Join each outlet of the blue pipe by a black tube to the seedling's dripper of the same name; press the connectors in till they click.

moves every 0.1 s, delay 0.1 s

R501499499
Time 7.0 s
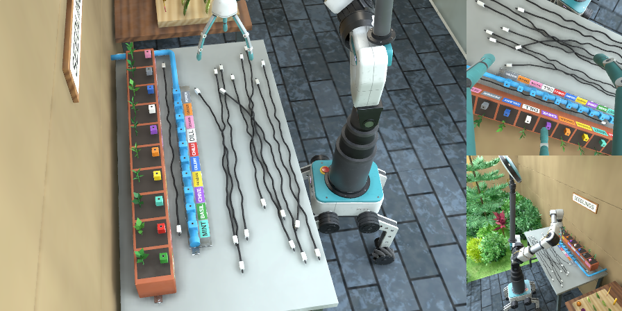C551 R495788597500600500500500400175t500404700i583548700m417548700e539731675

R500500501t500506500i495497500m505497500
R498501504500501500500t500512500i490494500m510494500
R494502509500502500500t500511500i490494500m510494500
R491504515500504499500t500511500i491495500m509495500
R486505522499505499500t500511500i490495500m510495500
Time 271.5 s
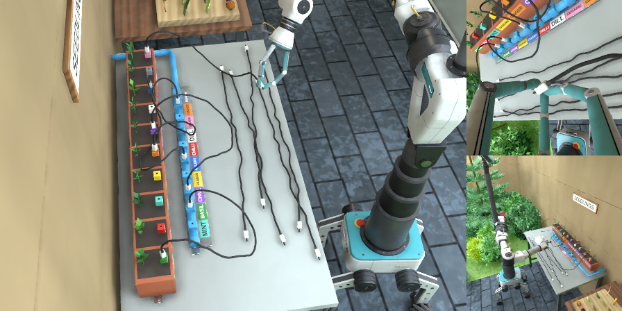C551 R525822589459575448551566555009t500486698i497507694m491506698e631765673

R460479526513493514500
R448471511514492515500
R440466502514493515500e457506490
R436462496514493515500e452504487
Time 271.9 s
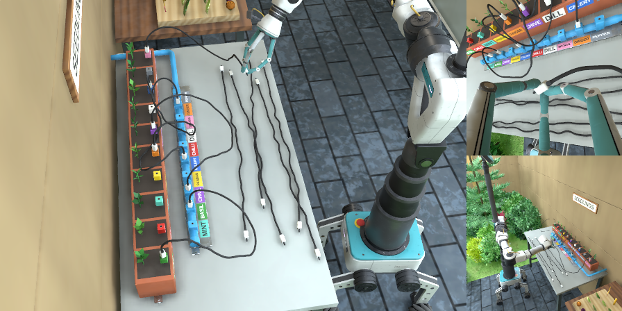C551 R511816601450574455534564569009t500486698i497507694m491505698e627765673

R434461494514493515500e450501484
R434462494514493516500e450501481
R434462495514493516500t500528489i482480488m531482483e452499479
R434462495513493516500t500532486i478478485m535480480e454498477
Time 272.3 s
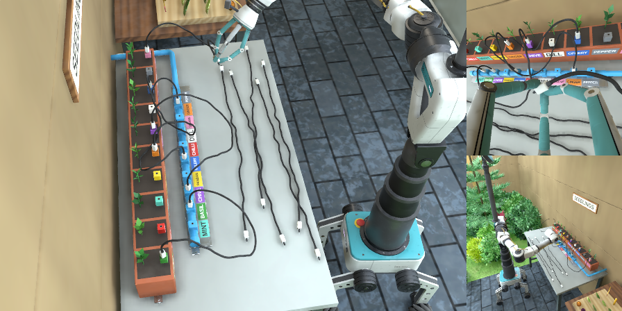C551 R484801600440571462513555583009t500486698i497507694m491505698e609766667

R435462494513492516500t500535484i475476482m539478476e453494474
R437466494514492516500m539479477e457496473
R441471494514493516500t500534485
R453488493514493516500m540479477
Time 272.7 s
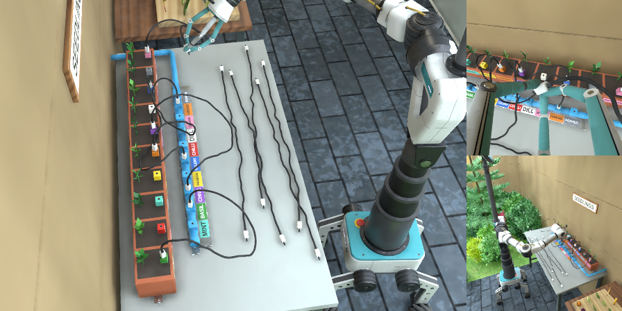C551 R460789598431564467495542591009t500487698i495507694m490505698e592764657

R466507491513493516500
R484532489513493516500
R497551488513493516500t500528489i484480488m534484482
R507565486513493515500t500524492i488483492m529487486
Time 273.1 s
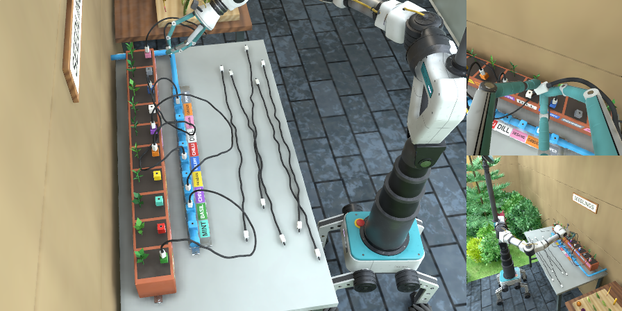C551 R448792596422555470480524595009t500487698i495507694m490505698e584767652

R511571486513493515500t500524491
R512572485512493514500
R512570486512493514500e511527502
R510563488511493513500m530486485
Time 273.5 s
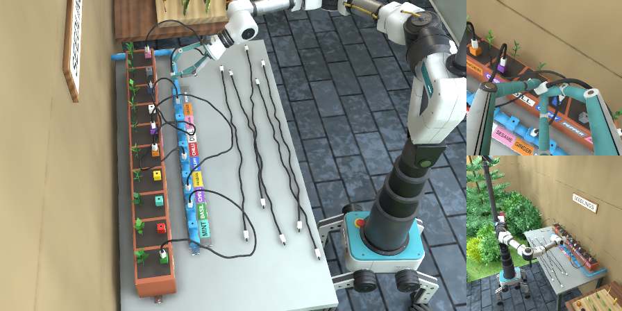C551 R450817591416545471469505595010t500487698i496508694m490505698e590777654

R509557491510494511500
R506549494508495509500
R504542496507496508500
R503535497506497507500
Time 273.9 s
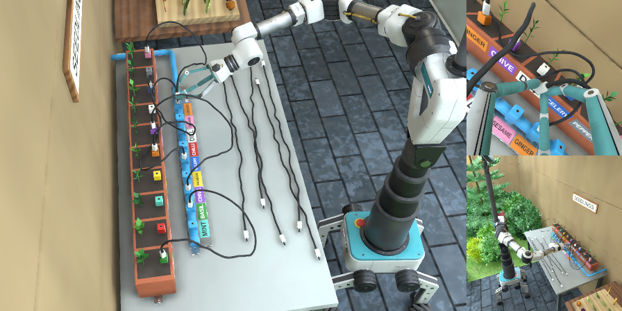C551 R452834589413538469463491593009t500487698i496508694m490505698e592787653

R502529497505497506500
R502522499504498504500
R502514498503499503500
R502508498t500525490m528484485
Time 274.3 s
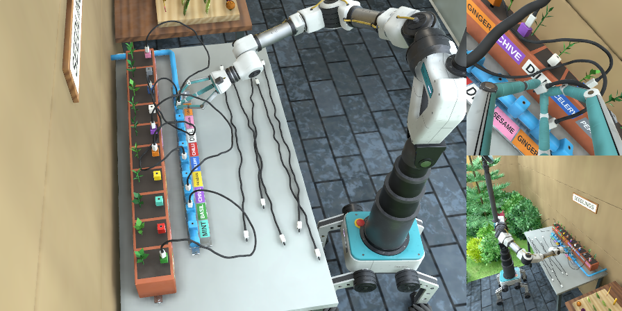C551 R452846589411533468461482590009t500487698i496508694m490505698e593794651

hold
hold
hold
hold
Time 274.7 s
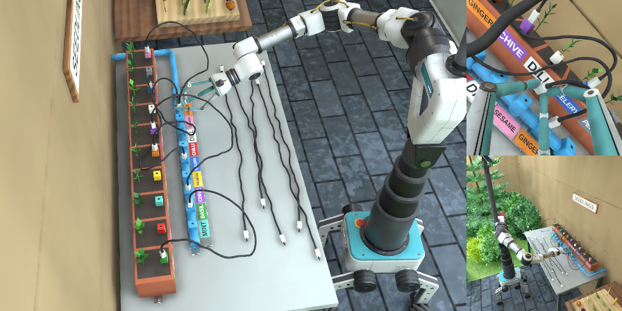C551 R452848589411532468461481590010t500487698i496508694m490505698e593796650

hold
R502498498
hold
hold
hold
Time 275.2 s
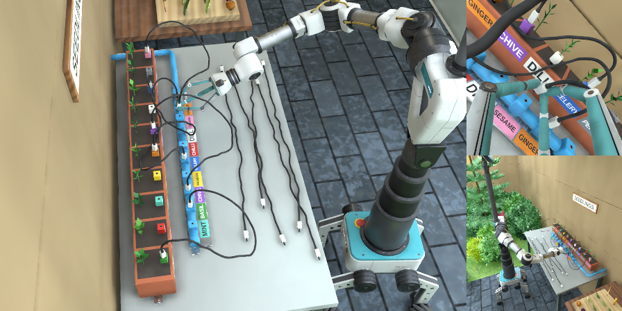C551 R452848589411533468461481590010t500487698i496508694m490505698e593796650

hold
hold
hold
hold
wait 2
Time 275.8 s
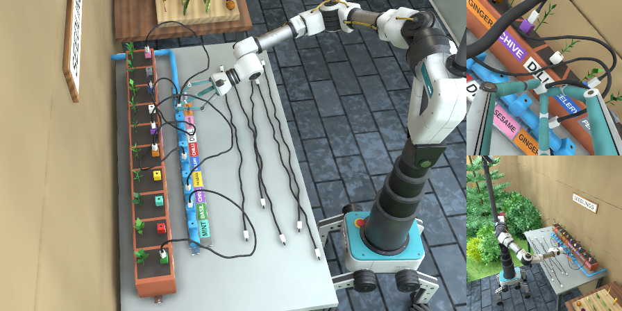C551 R452848589411533468461481590010t500487698i496508694m490505698e593796650

hold
R502497497504500497500
R501496497508500494500
R500494496512500492500
R500496495513500490500e483474498
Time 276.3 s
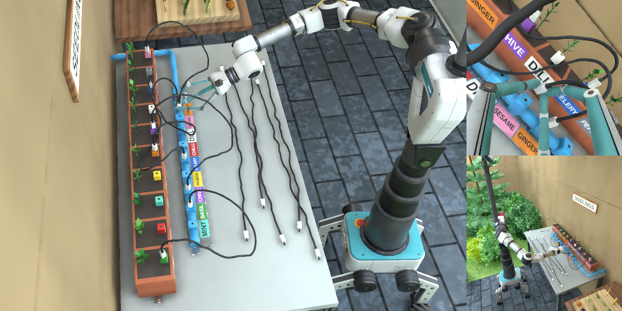C551 R452847588412538470460477589010t500487698i496508694m490505698e592794650

R501496495513500490500
R501495496512500491500
R502497497508500494500
R501498497504500497500
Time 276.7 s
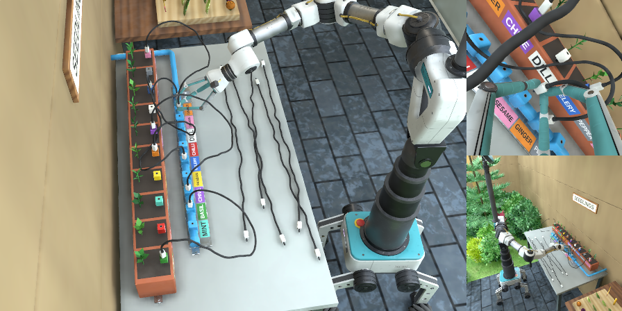C551 R452847588417551477457469585010t500487698i496508694m490505698e587787649

Ri487482490
R501498498
hold
hold
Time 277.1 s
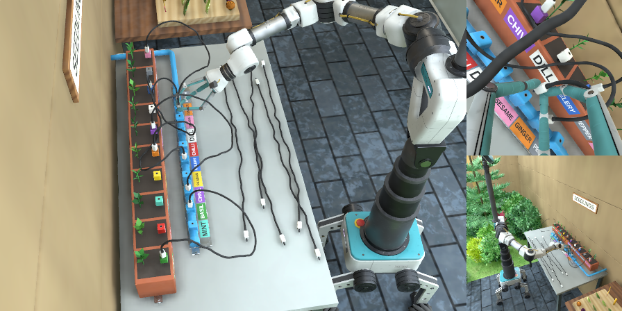C551 R452847588418553478457468584010t500487698i496508694m490505698e586785649

hold
hold
hold
R501500499
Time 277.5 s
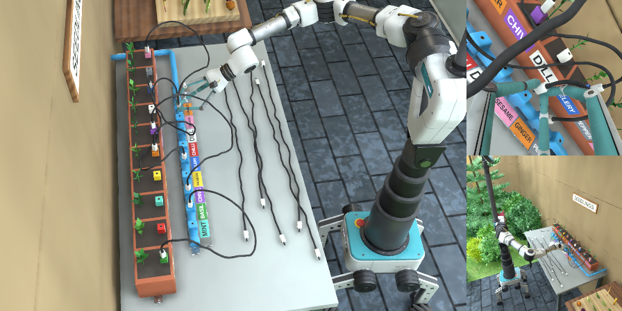C551 R452847588418553478457468584010t500487698i496508694m490505698e586785649

R501506499
R501512499501500499500
R502514499
R502512499
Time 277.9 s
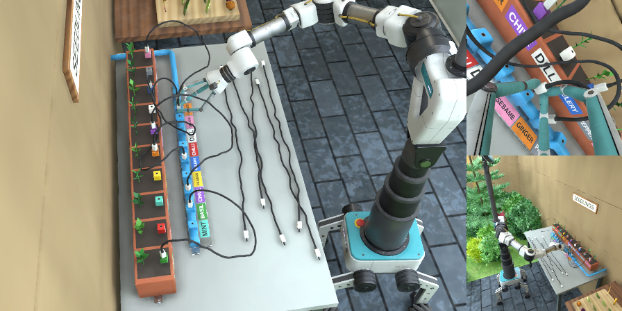C551 R452850588418553478456467584010t500487698i496508694m490505698e585786648

R502510499
R502508499
R501507499
R501506498
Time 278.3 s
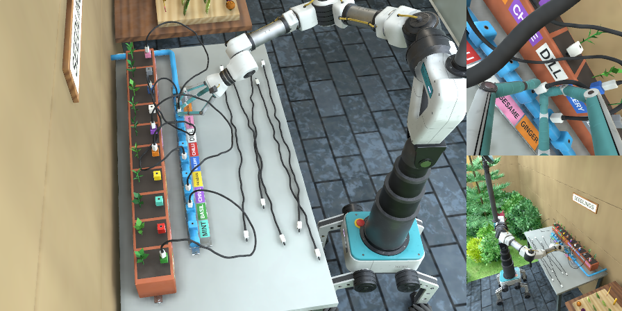C551 R452853588419554478456467584010t500487698i496508694m490505698e585788647

R501506498
R502506498
R502505499t500527489i484480489m530482484
Rt500530487i480478486m534480481
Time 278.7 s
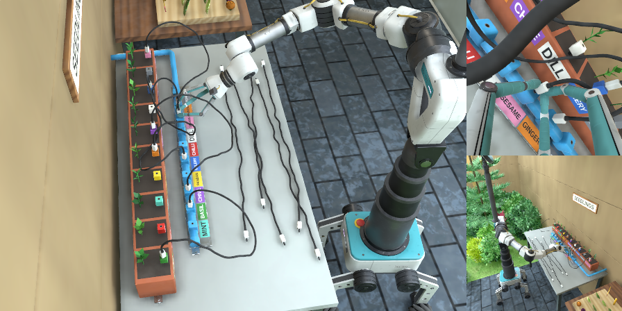C551 R452855588418553478456467584009t500487698i496509694m491506698e585789647

Rt500533486i476476483m538478478
Rt500534485i475474482m539476476
hold
hold
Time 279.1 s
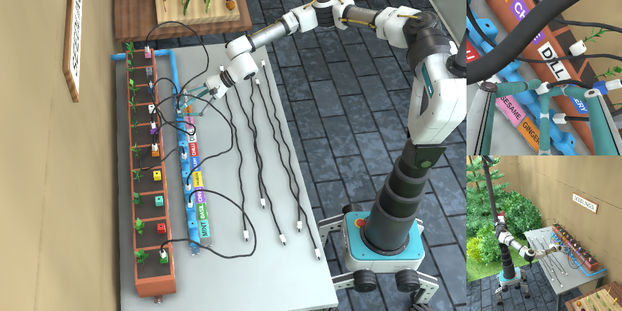C551 R452855588418553478456467584009t500488698i496509694m491506698e585789647

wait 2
R502506499
R502507499
hold
R502507499
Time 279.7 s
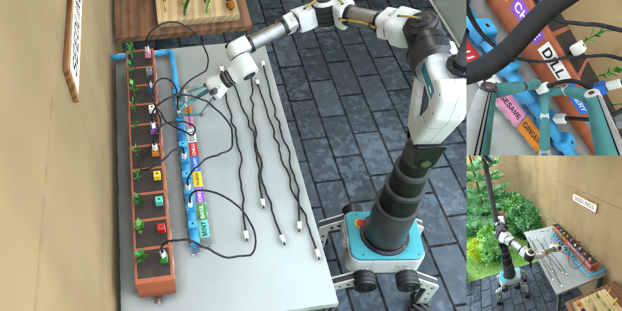C551 R452855588418553478456467584009t500488698i496509694m491506698e585789647

hold
hold
R502503499
R502500499
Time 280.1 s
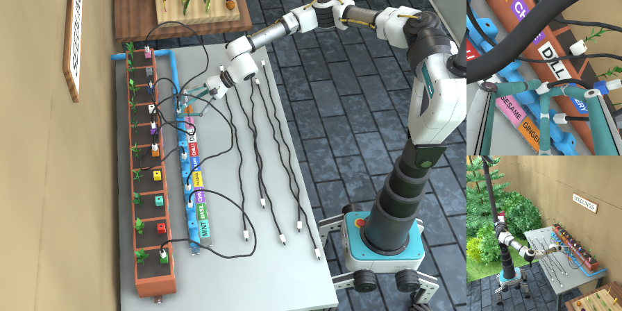C551 R452856588418553478457467584009t500488698i496509694m491506698e585789647

R500499499
R499498499
R500498500
R502499501m541477476
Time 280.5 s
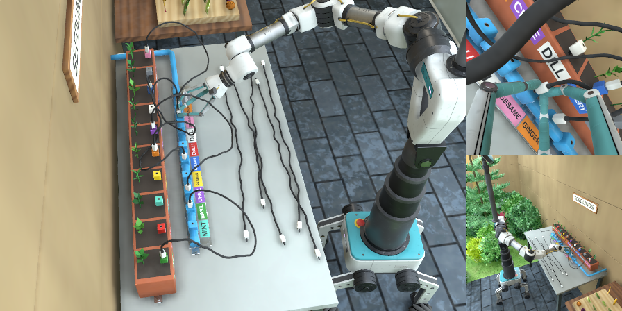C551 R452855588419554478456467584010t500488698i495508694m490505698e585789647

R503499501
R505500500
R505500498
R504500496
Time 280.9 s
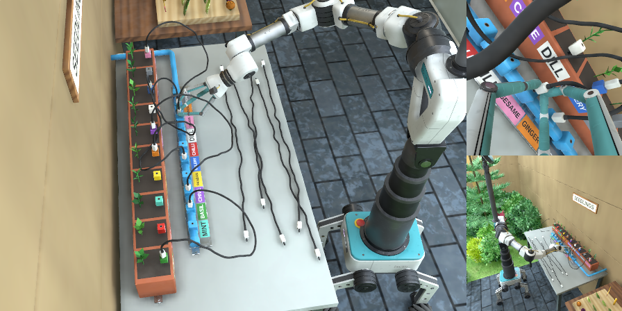C551 R452855588418554478456467584010t500488698i495508694m490506699e585789647

R502500495
R500501495
R500502497
R500504499
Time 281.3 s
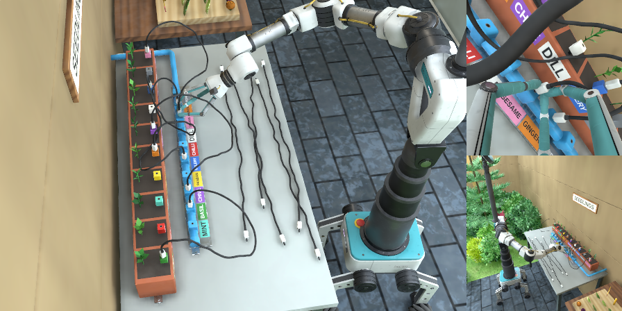C551 R452855588418554479457467584010t500488698i495508694m490506699e585789647

R501506499
R501508499
hold
hold
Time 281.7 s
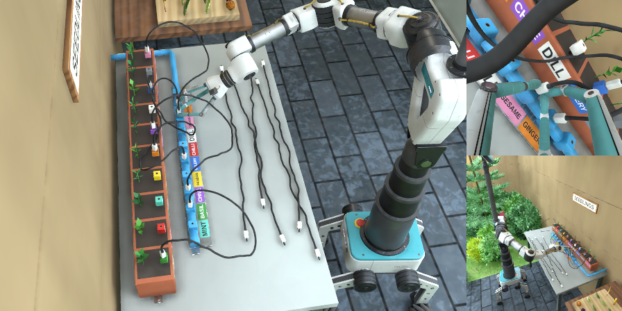C551 R452855588418553478456467584009t500488698i495509694m490506698e585789647

hold
hold
hold
hold
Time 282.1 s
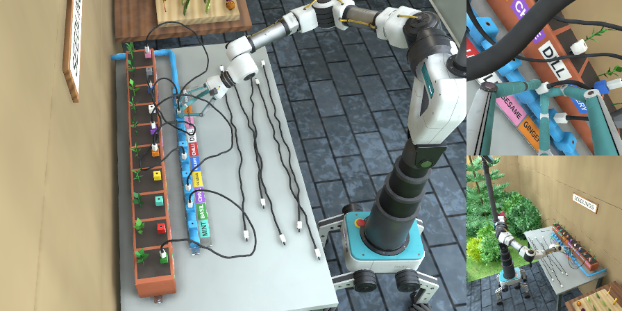C551 R452856588418553478456467584009t500488698i495509694m490506698e585789647

R502508498502500500500t500539480i470471476m546473469
R502510498502500501500t500548474i461466466m555467458
R502513498t500548473i460465464m557466456
R501515499
R501517499501500499500i460464464
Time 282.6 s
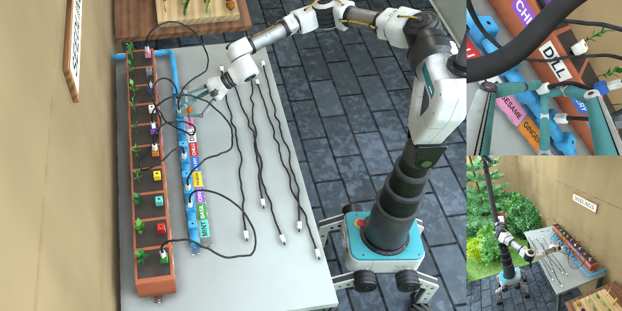C551 R452856588417552479457466583009t500489697i494509694m490507698e585791646

R502518500
R502518500
hold
hold
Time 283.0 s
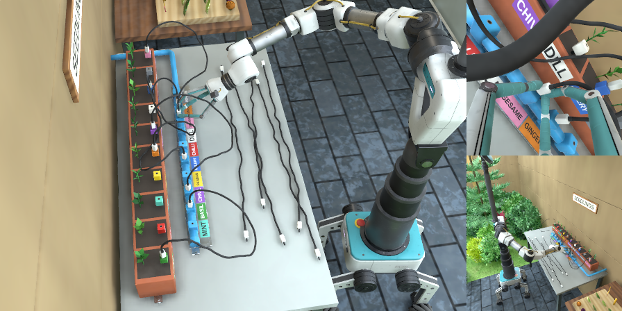C551 R452857588417551479457465583010t500491696i494511694m491508698e585791646

hold
hold
hold
R502516500501500498500
R502518500502500499500
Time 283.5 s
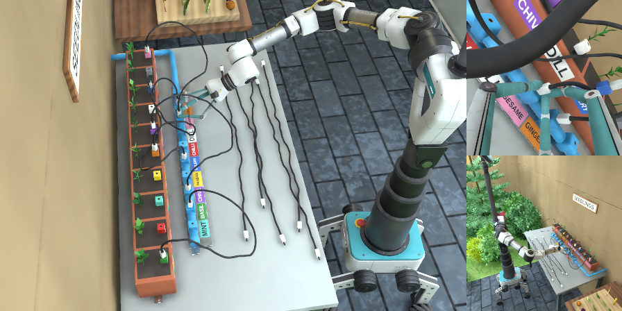C551 R452858588417552479457465583010t500491696i494511694m491508698e585792646

hold
R502519500
Ri459463463
hold
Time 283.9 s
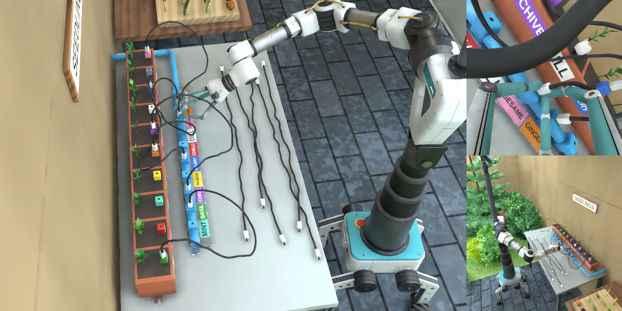C551 R452858588416551480457463583010t500491696i495511694m491508698e585793645

R501518500
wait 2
R501507499t500542478i464465469m552467462
R501498498t500539481i467467473m548469466
R500495497t500537483i469468476m546470469
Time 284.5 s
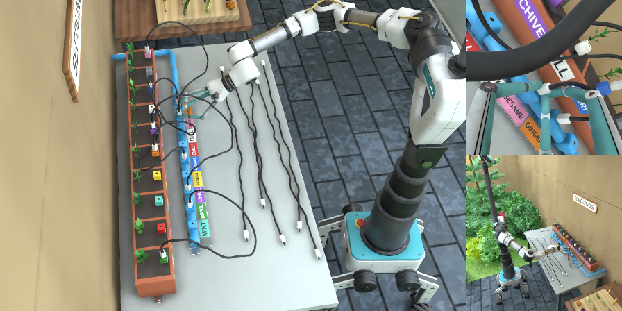C551 R452858587417551480457463583010t500491696i495511694m491508698e585793645

R501493497t500535484i472470478m545472471
Rt500535484i473471479m544474472
Rt500534484i475472480m543475473
Rm543476474
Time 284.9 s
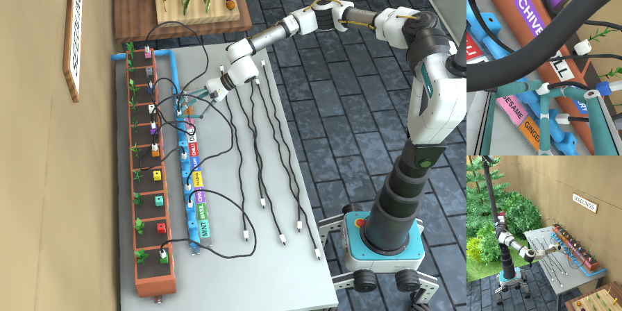C551 R452857588418553480457464583010t500490697i494510694m490507699e585791646

Rt500534485i476473481
hold
Rt500525490i480482487m533482483
Rt500509497i494493497m512494496
Rt500499500i501500500m499500500
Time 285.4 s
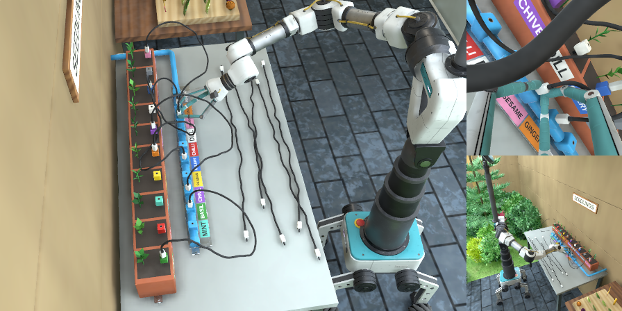C551 R452857588418553480457464583011t500489697i494510694m489507699e585791646

Ri501500500
Rt500498499i502500500m500500499
Ri503500500m501500499
Rt500494501i511501502m497502499
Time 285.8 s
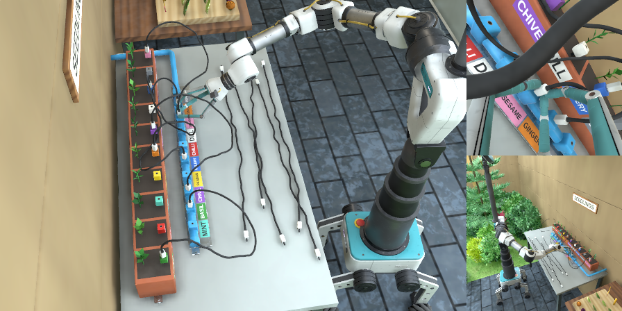C551 R452856587417553480457464583016t500487697i494512694m485508700e585791646

Rt500491502i521505504m494504499
Rt500493502i525506505m494503500
Rt500496501i524503504m497501500
R501499499499501500500i521496503m499500501
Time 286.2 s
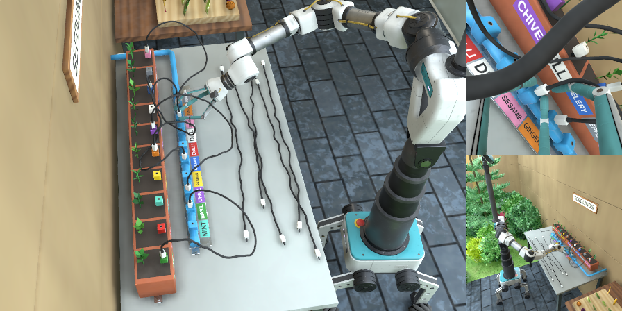C551 R452856587417553480457464583031t500479699i512517697m480512699e585791646

R502499500494504498500i516494502
R502498500487508497500i510494502
R502498501483511496500i503497501
R502498501482512496500i498498500
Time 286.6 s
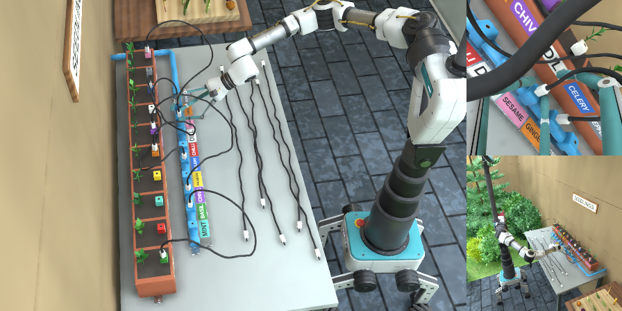C551 R452856587417553480460470587041t500477699i532511701m481513699e586792646

R505496500487508497500i495500499m497498500
R508493500i494500499
R515488502i494501499
R521483504500501499500t500501500i495502499m501498500
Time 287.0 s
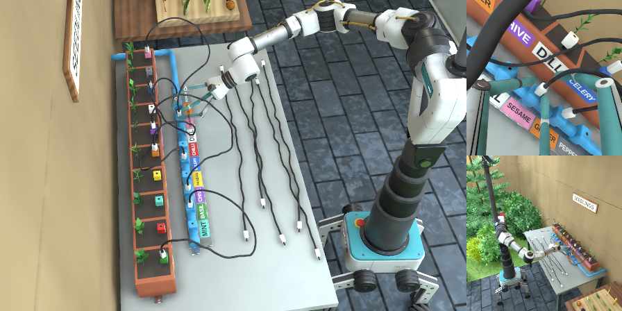C551 R453855588417553480469487594037t500477699i527510700m480512699e588794647

R528479507501500498500t500503500i493500499m504499500
R533479510502500495500i495499500
R540480515502500491500i496498500e522474524
R544481519503500488500t500507498i491495497m511494497e523471524
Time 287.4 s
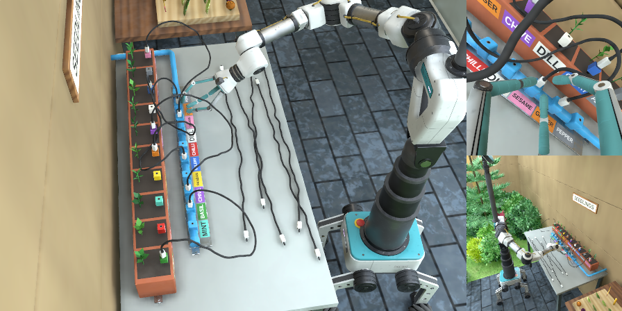C551 R462849591419555480469487594029t500480699i519511699m482510699e594790653

R547480523503500486500t500500501i499500500m501500500e526470524
R547478525504499484500t500498501m497502501
R546473527504499482500
R545469529504500482500
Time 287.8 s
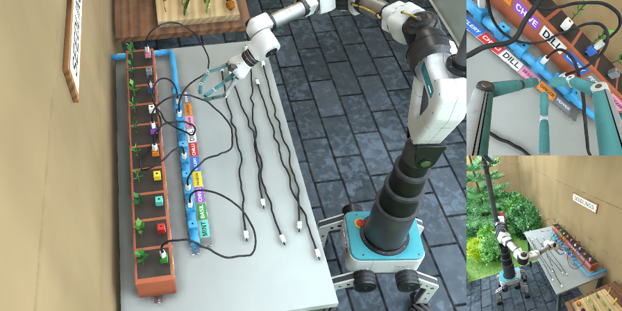C551 R478843599428567483467489594024t500481699i516510699m485509699e603780662

R542466529504500482500
R539468528504500483500
R531474523503499486500
R522481516502500490500
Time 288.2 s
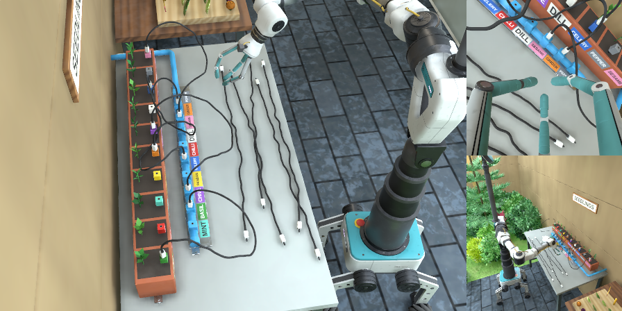C551 R494833610444582487465491593027t500480699i517510699m483510700e610772667

R512489508501500494500
R505494503501500497500
R502498500
hold
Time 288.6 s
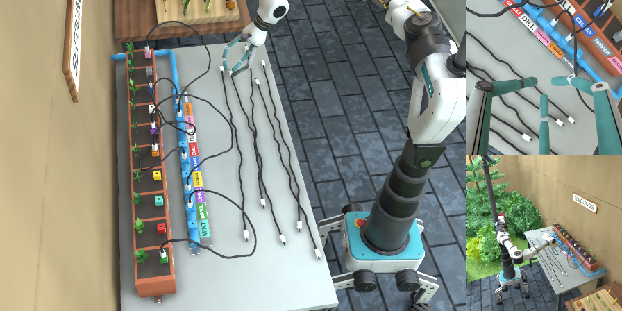C551 R500829614452587488464493593027t500480699i517510699m483510700e612769668

hold
hold
hold
R500500499
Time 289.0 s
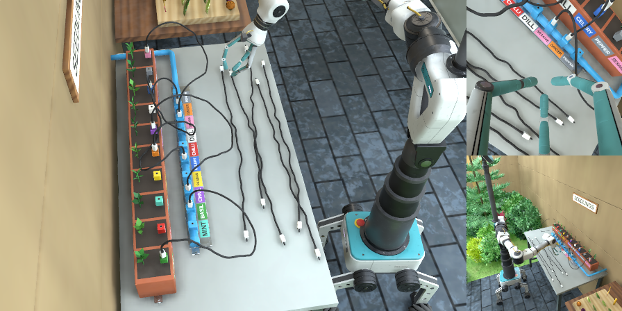C551 R500829615452587488464493593027t500480699i517510699m483510700e612769668

hold
hold
hold
R501499499
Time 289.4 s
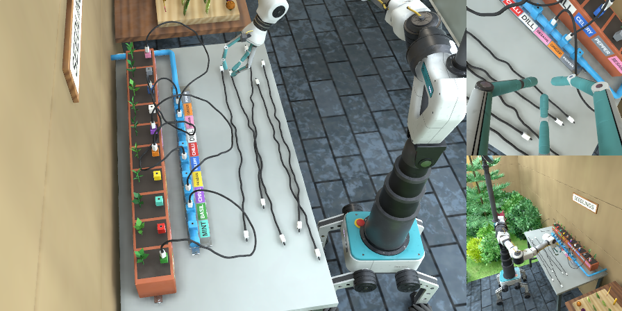C551 R500829615452587488464493593027t500480699i517510699m483510700e611769668

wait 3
R501499499499502500500
R500499498498503500500
R499499498496505500500
R497499498495507500500
R496499498493509501500
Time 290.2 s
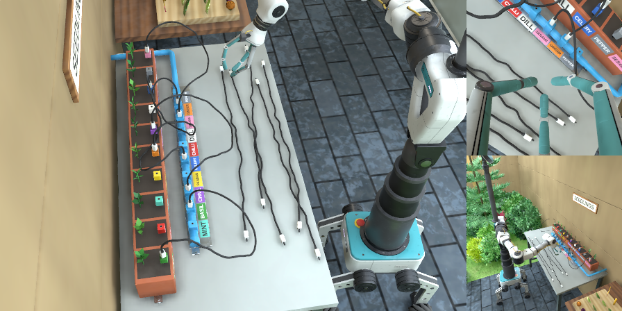C551 R499829614452587488467495594027t500480699i517510699m483510700e611769668

R496498497492510501500
R495498498490512500500
R494498498488514500500e502499501
R493499498486516500500e502498501
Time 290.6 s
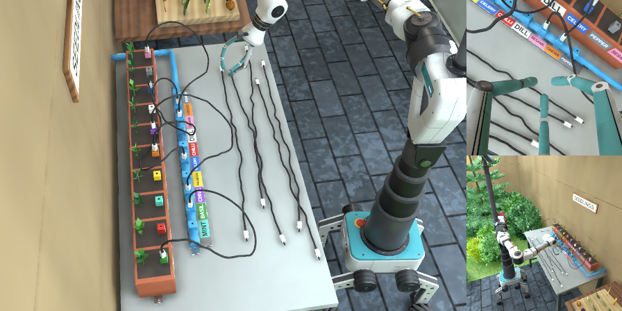C551 R497829614450585485478504598027t500480699i517510699m483510700e612770668

R492498498485518500500
R492497498484519500500
R491497498482521500500
R489497499480522499500
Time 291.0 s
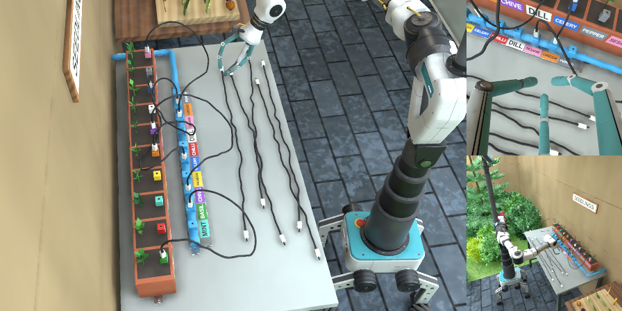C551 R494828613447583481499522598027t500480699i517510699m483510700e612770668

R488496501478524499500
R487496501477525499500
R487495502476526499500e503500501
R486494503474528498500e502498501
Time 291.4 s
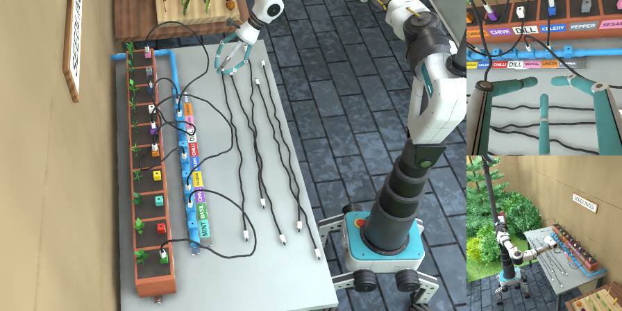C551 R489827613442578476527545585027t500480699i517510699m483510700e612771668

R485493505472529498500
R484493506470530498500
R484494508469530497500
R484492510467531497500
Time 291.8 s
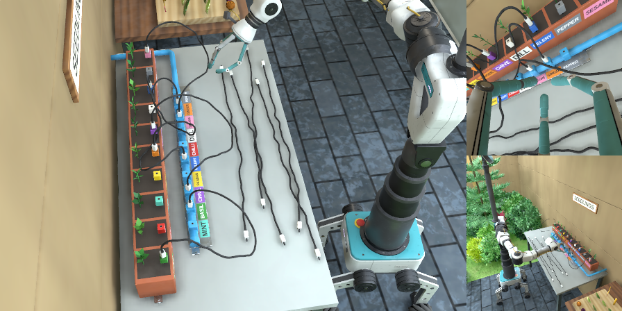C551 R483825615435571473553568552027t500480699i517510699m483510700e613771668

R483491512466532497500
R483491514464532497500
R482491517462532497500e503501501
R483491519461532497500
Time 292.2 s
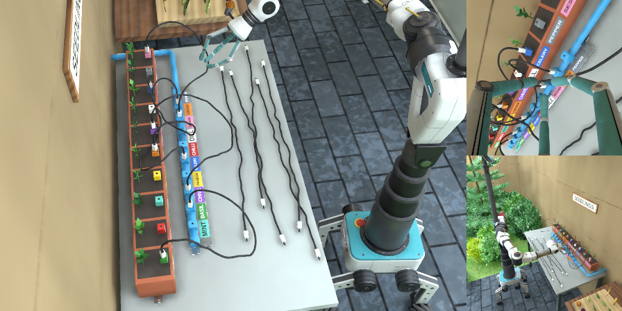C551 R476822619427563472566575498027t500480699i517510699m483510700e614772668

R483489522460533498500
R483488524458533498500
R483488527456532499500
R483486527453532500500
